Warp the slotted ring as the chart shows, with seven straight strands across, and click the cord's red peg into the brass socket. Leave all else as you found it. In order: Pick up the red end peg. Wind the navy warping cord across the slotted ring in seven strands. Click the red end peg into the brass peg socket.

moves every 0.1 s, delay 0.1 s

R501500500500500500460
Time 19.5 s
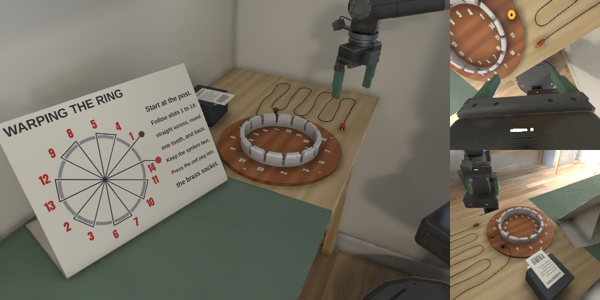C534 R583610487500600500582500557110e647514432

R501501501499496500460
R502502502498489500460
R503505505496481501460
R504508508494473501460
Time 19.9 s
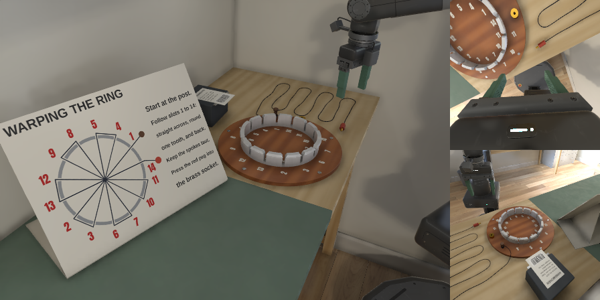C534 R583611488500600498576501565072e646514433

R504510510493469502464
R503510510493468504500
R504510508493467505500
R504510507494467506500
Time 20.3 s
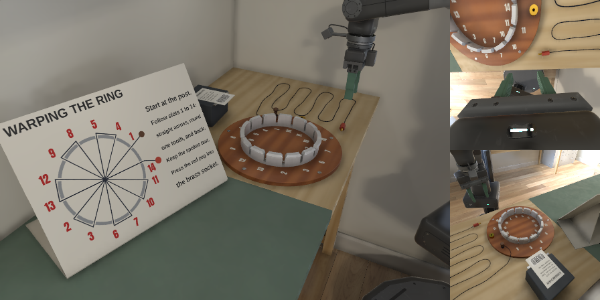C534 R585615492499599487539512591041e642515438

R503510508494468507500
R503510508494468508500
R503512508494468510500
R503512507495469511500
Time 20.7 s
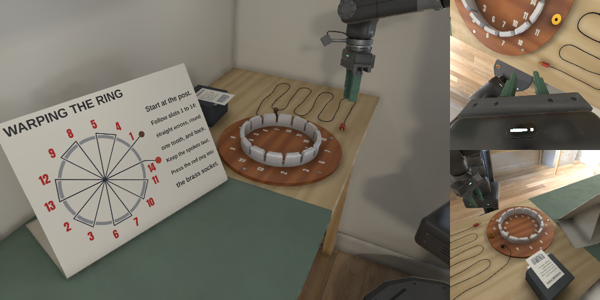C534 R586620495497597477491522597034e638517444

R503512507496469512500
R503512507496469513500
R503512507496470514500
R503511506497470515500
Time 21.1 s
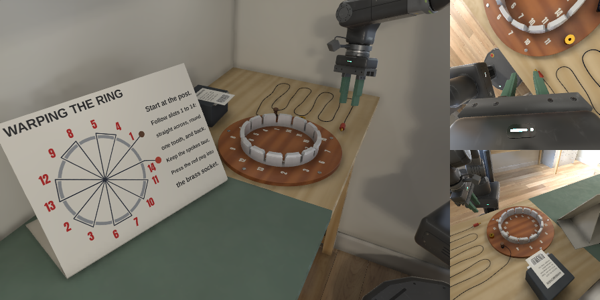C534 R587625499491594468446523581034e635519451

R502510505498470516500
R502511505499471517500
R502511505499476515500
R502508504499482511500
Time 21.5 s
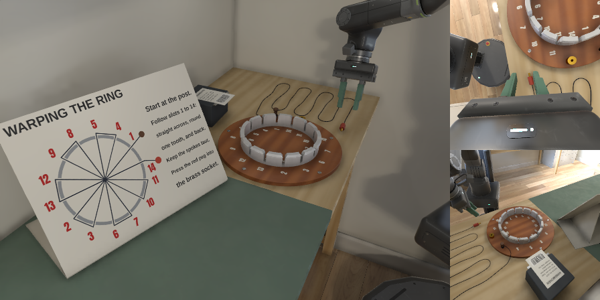C534 R588631501484590459412506547034e633523459

R501504502500489507500
hold
hold
hold
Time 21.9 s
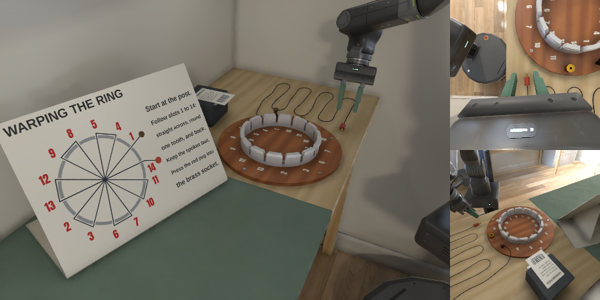C534 R588632502483589458407500538034e632524461

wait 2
R501499499
hold
R501499498
hold
R501499499
hold
R501501500501500500496
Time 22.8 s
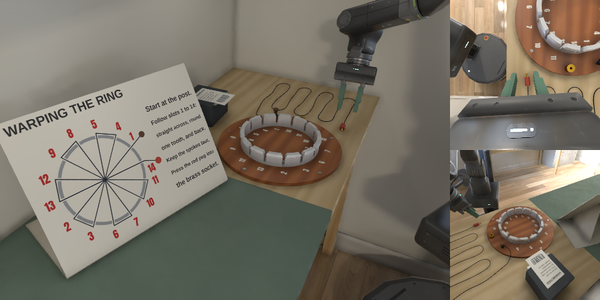C534 R588632502483589458407500538034e632523460

R501509502503499499500
R502517505506499497500
R502525507509500496500
R503527508510500497495
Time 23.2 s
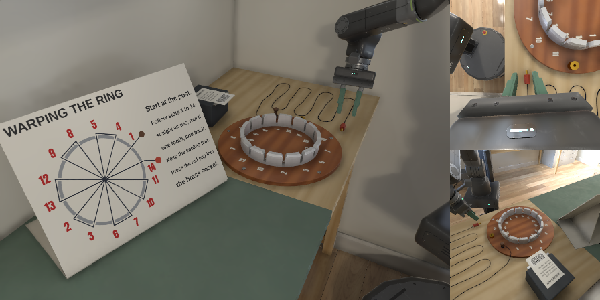C534 R588637504486592463407501537030e631524461

R503525506509500497500
R502522505507500498500
R501517502504500499500
R501511501
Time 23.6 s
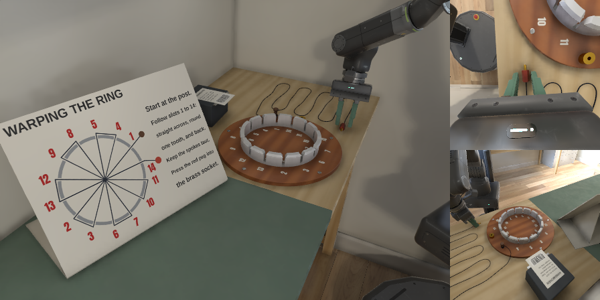C534 R589648506489596473407500537026e627526463

hold
R501503499500500500474
hold
hold
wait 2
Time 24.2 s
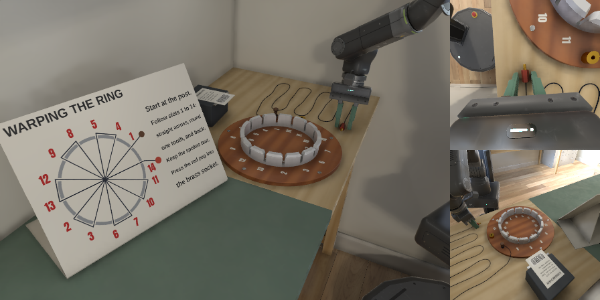C534 R589649506490596474407500537026e626527464

R501503499500500500500
R501502499
R501498499
R501494499
R500488499
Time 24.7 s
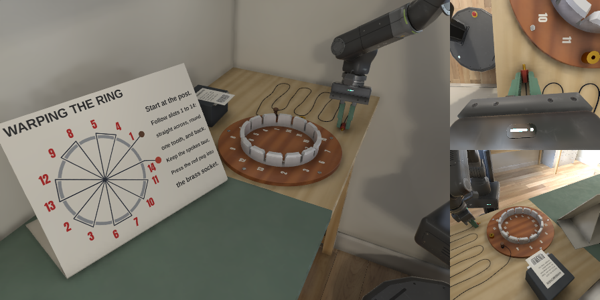C534 R589649506490596474407500537015e626527463

R500485499
R501489499
hold
hold
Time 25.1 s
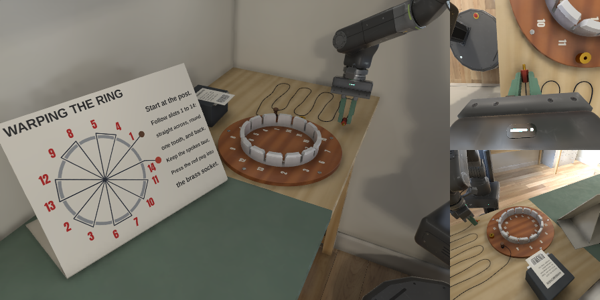C534 R589644506490596474407500537015e628525461

R498500501500501500500
R489499504500504500500
R480499509499508501500
R474499512498510501500
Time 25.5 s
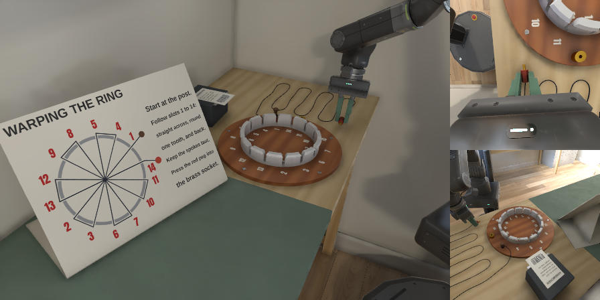C534 R586644508489596474409500541015e627526462

R472499513498511501500
R471499513499512501500
R469498514499513502500
R467498515499514502500
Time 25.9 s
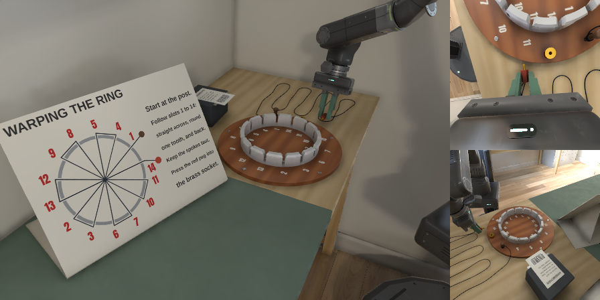C534 R574644514483595474417501556015e622530466

R466499517498515502500
R465499518498516502500
R464499518499516502500
R463499516499515502500
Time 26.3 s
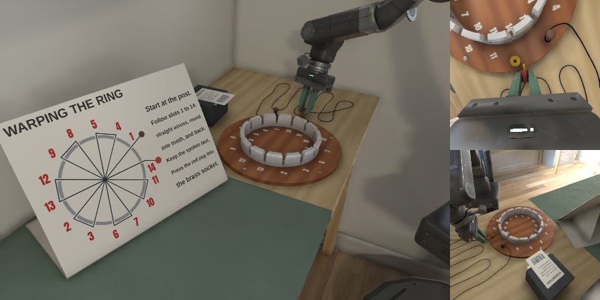C534 R559644521476594476431501573015e616535470

R462499515499515502500
R462499512499515503500
R462499509499515503500
R462498503499514502500
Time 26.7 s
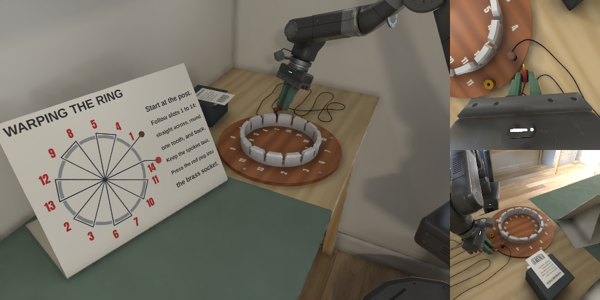C534 R542644527468593481449500586015e609541473

R463499497499513502500
R466499490500512502500
R469499483500511502500
R474497478500510502500
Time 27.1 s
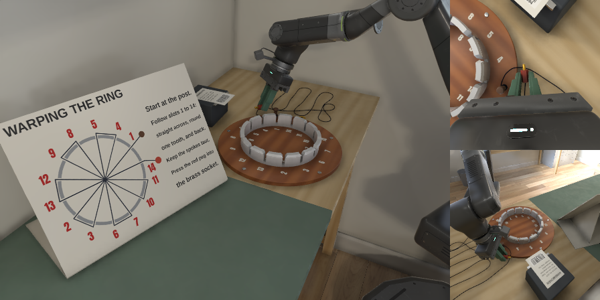C534 R527644525463592486466501594015e603545472

R482496476500510502500
R493490477500510501500
R502484479500511501500
R511481482500512501500
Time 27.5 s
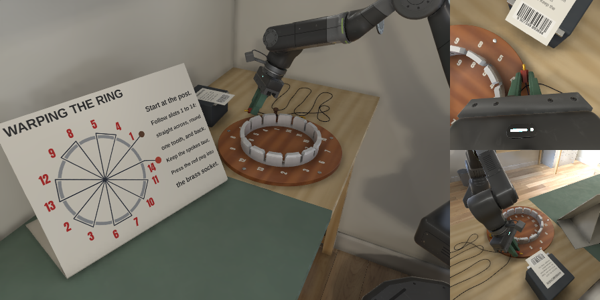C534 R520641516460591492481500598015e601542465

R517483483500513500500
R521487481500513500500
R522492476500514500500
R520497471500515500500
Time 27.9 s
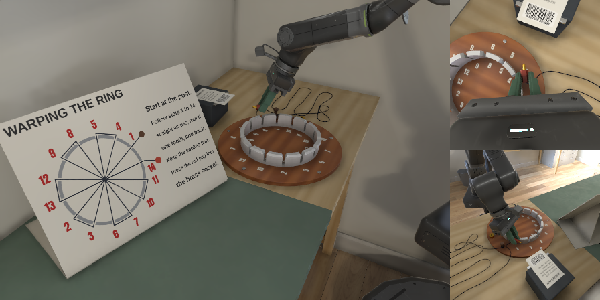C534 R527635508458591500500500600015e609532456

R517501467500516500500
R513503463500516500500
R510504460500516501500
R507505458500517501500
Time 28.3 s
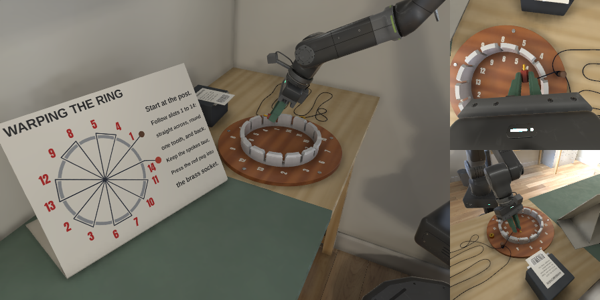C534 R533636493459591510523500597015e615526445

R504505457500515501500
R501501455500506500500
R499496453500496500500
R499492452499491500500
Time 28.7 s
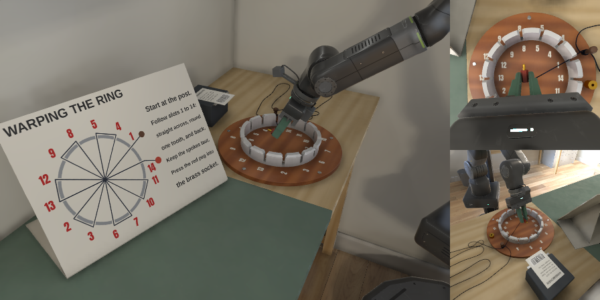C534 R534637472460590516536499593015e619522433

R500492452499490500500
R501494452499490500500
R501498454499490500500
R500504458499491500500
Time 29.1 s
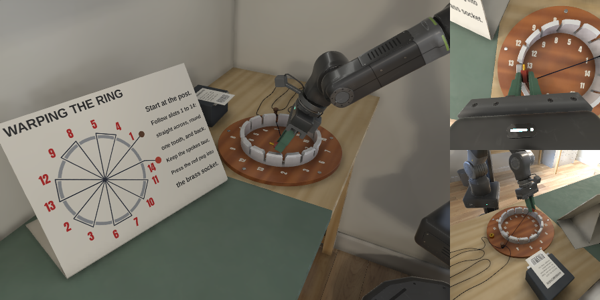C534 R534635452459591509522500598015e623520426

R499509462500492500500
R503516470500493500500
R509521479499495500500
R519518486499497499500
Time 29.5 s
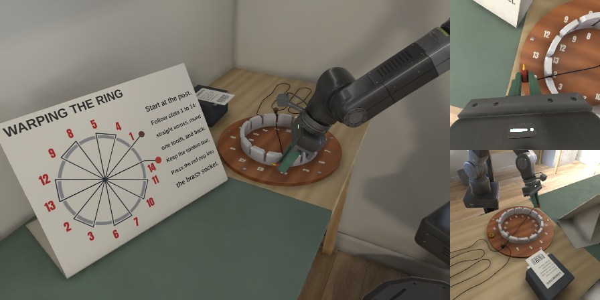C534 R534640439458591506513500599015e622520422

R529511489500498499500
R537504492500499499500
R540501496
R541500504500502499500
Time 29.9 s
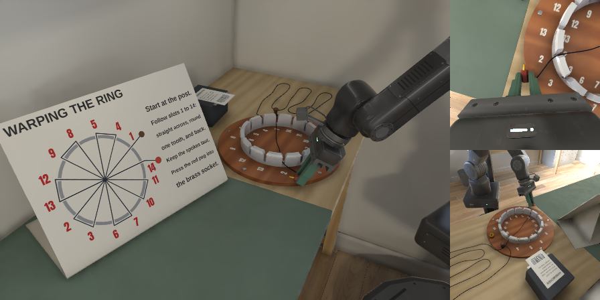C534 R546644435459591504510500599015e625519421

R541500511499504498500
R538499518499506498500
R533497523500508499500
R519492526501508500500
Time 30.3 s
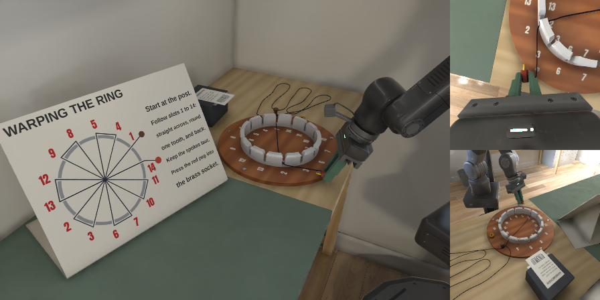C534 R563644440461592506517501599015e636515422

R502486526500507500500
R486483521500505500500
R476482515
R469486511501501501500
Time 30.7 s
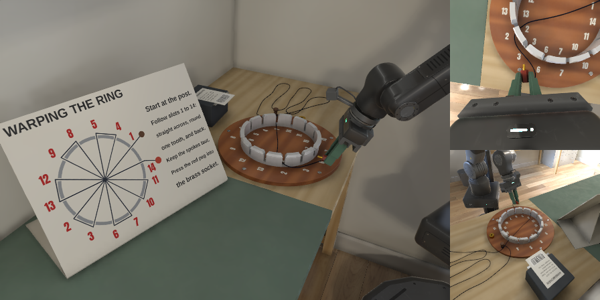C534 R561637450462592509525501597015e641514425

R466491511
R466496516501502501500
R469498523500503501500
R474501530500505501500
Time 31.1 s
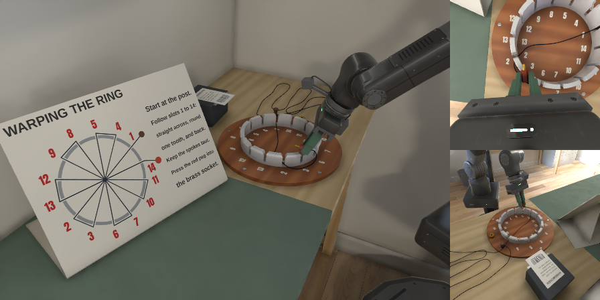C534 R548635456461591511527500596015e634516426

R478504535501506502500
R481506537501507502500
R482505537501507501500
R485503534501506501500
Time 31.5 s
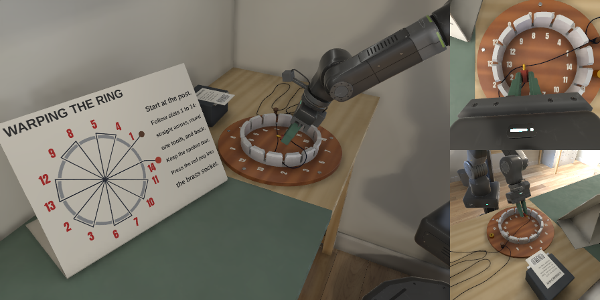C534 R538637471461591515536500593015e623520431

R489501528500504501500
R495499516500502501500
R499499506
hold
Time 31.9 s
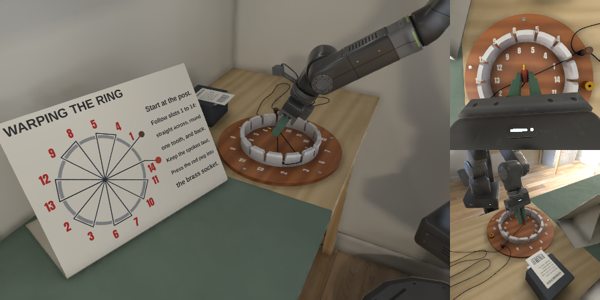C534 R534638480461590517540500592015e617523436

R501499499
R500499501500501500500
R495497512500503501500
R490495525500505502500
R486492535500506502500
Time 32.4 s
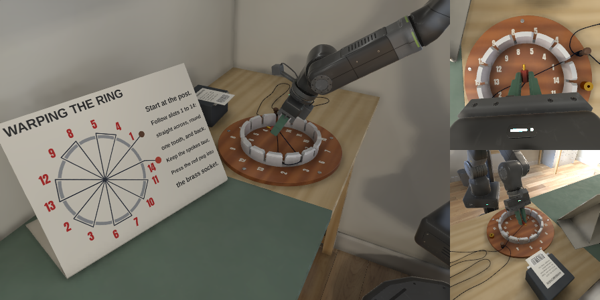C534 R532637484460590518543501590015e615524438

R484491540500507502500
R482491542500507502500
R483495541500507502500
R486504537501505502500
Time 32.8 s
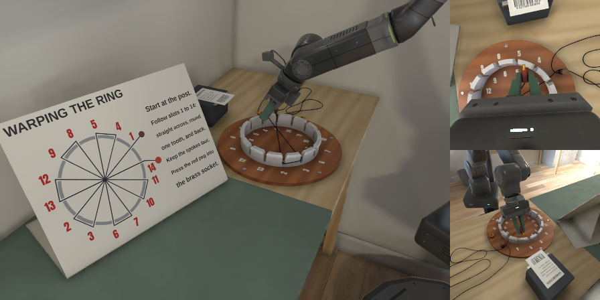C534 R526634498460589521550502586015e611527444

R488513530501504501500
R486519518501502501500
R482521506501499501500
R475515495501496500500
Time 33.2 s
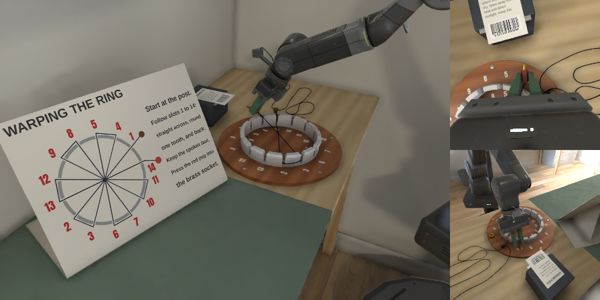C534 R520639511460589524555502583015e603534451

R470507487501495500500
R469502478501494500500
R472500471501492500500
R477499466501492500500
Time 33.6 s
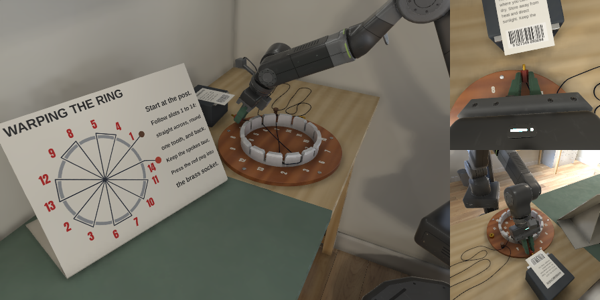C534 R508644506459589522550501587015e595540450

R482499462500492500500
R486498460500492500500
R490496463500493500500
R498491475500495500500
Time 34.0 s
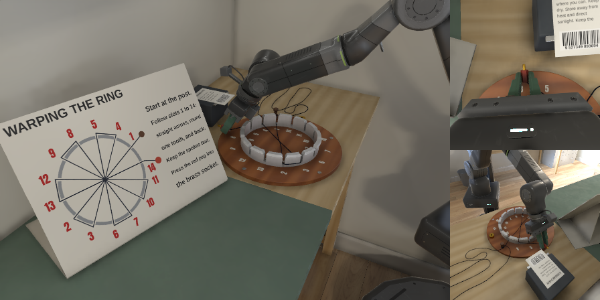C534 R499644491457589518539500592015e592541444

R506485490499498500500
R513481506499501500500
R518482519500504500500
R522486526500505500500
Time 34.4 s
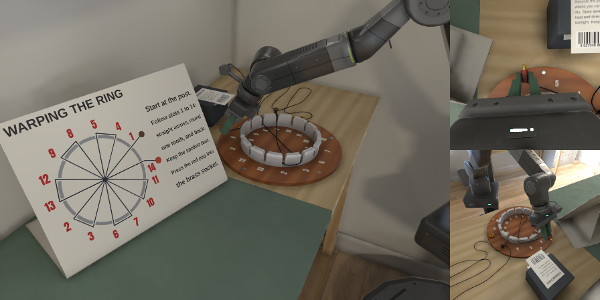C534 R500639486457589516536500593015e595537441

R525491526500506499500
R531495516500505499500
R535498503500503499500
R536501490500501499500
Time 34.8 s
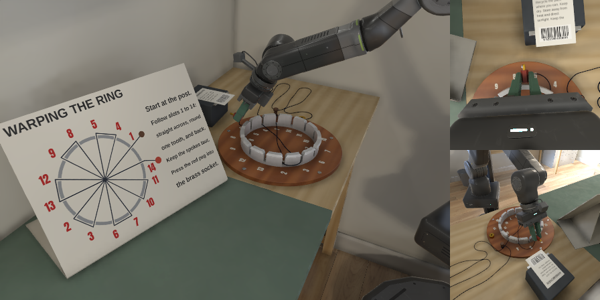C534 R510635495459589519543500590015e602533444

R535505480
R535506474499499499500
R536505472499498499500
R536502470499497498500
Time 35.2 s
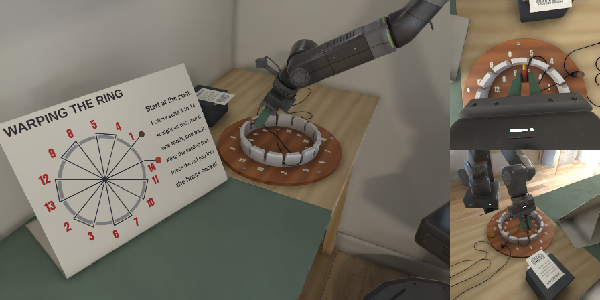C534 R525637488460590519543500590015e611527440

R536499469500497498500
R535496470499497499500
R535494472499497499500
R534492473499497498500
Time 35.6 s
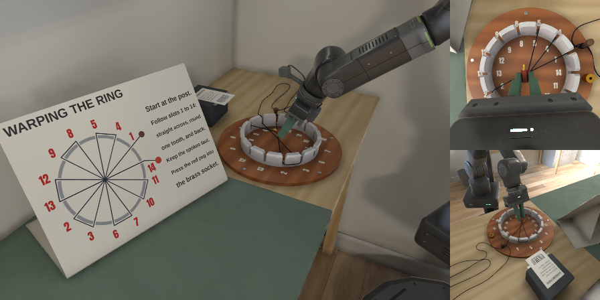C534 R539637475460590517539500592015e622521434

R533493473499497498500
R532496473499497499500
R532500474499497499500
R529506475499496499500
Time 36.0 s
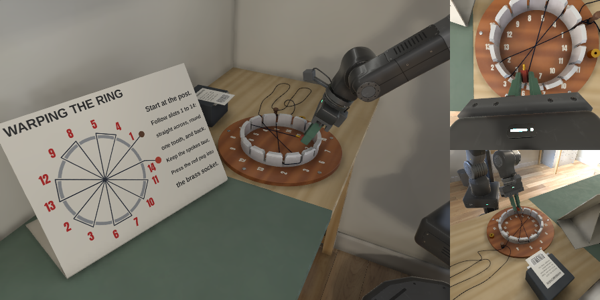C534 R553634464461591515535500594015e635516428

R526512477499496498500
R523518486
R522521496500501499500
R525517508500504500500
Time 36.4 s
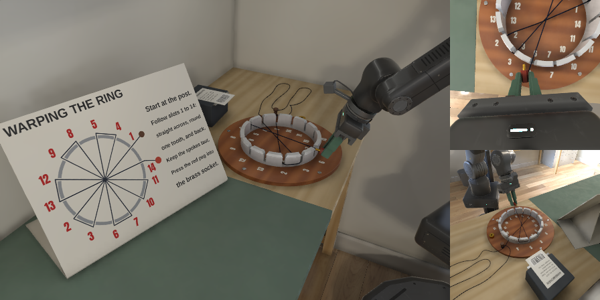C534 R564639455462592512531500595015e641514426

R528509517500507500500
R529503525499510500500
R528501531500512499500
R523500536500513499500
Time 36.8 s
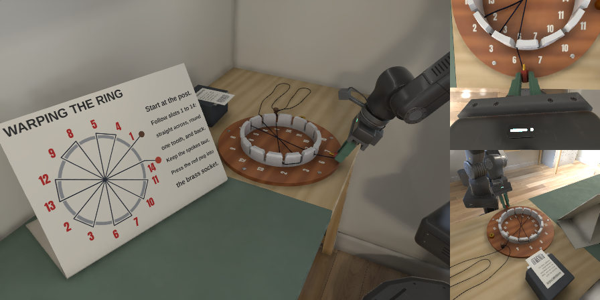C534 R575644461464592515540501592015e642514427

R518499540500513499500
R511498542501512499500
R504496540501510500500
R492491528501506500500
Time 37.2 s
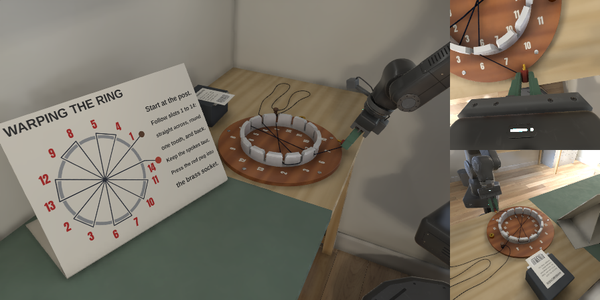C534 R583644477468592521556501583015e642514431

R482485515501501500500
R475481499501496500500
R473482488501493501500
R471486481501492501500
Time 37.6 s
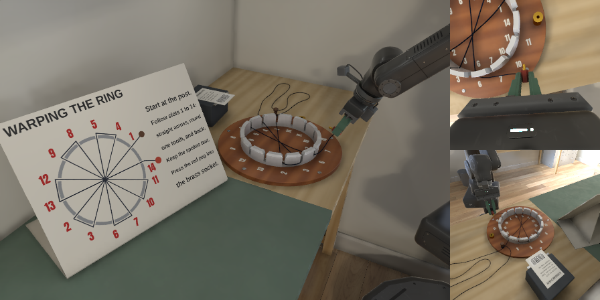C534 R576639484468592523558500581015e641515433

R469492480500491501500
R467496484500492501500
R464499489500493501500
R461502497500495501500
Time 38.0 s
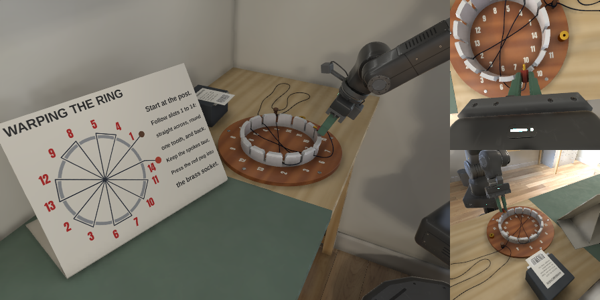C534 R563635477465592520548500588015e638515431

R460505503500496501500
R460506507500497502500
R461505509501498502500
R465503509501498502500
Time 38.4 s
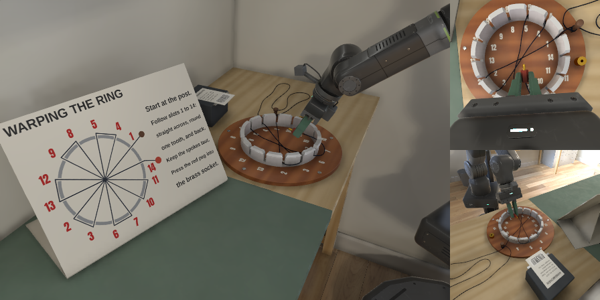C534 R544637478462591517542500591015e622521435

R472500507
R484498504
hold
R500499500
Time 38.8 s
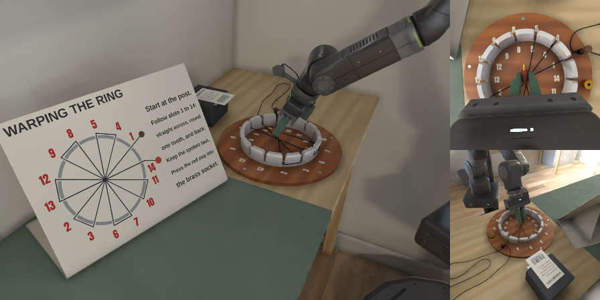C534 R534638480461591517541500591015e617523436

hold
hold
hold
R502499500
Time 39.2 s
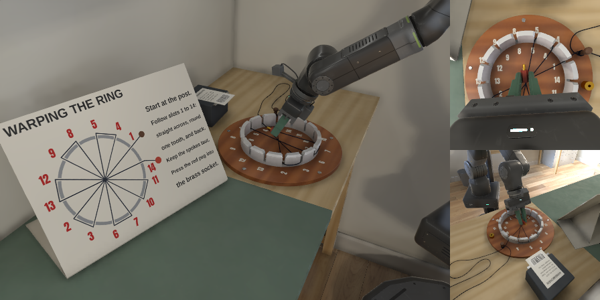C534 R534638480461590517541500591015e617523436

R502499501
hold
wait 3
R491498502
R481496505500500501500
